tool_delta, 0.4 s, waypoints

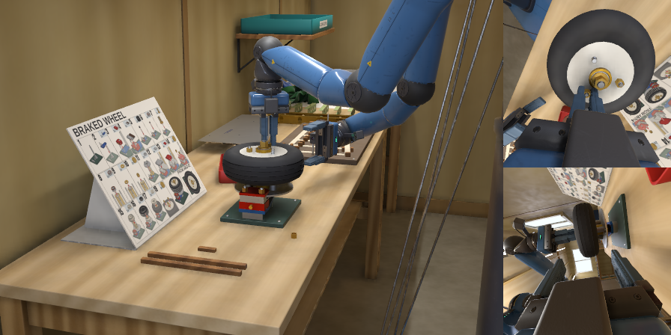R 157 426 1705, -59 0 -80, 0 100 0, 88. L 41 377 1568, 0 100 0, -99 0 -15, 12. Camera 556, 0 28 96, 100 1 0

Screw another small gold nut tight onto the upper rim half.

R499500500 L501500500500500556488
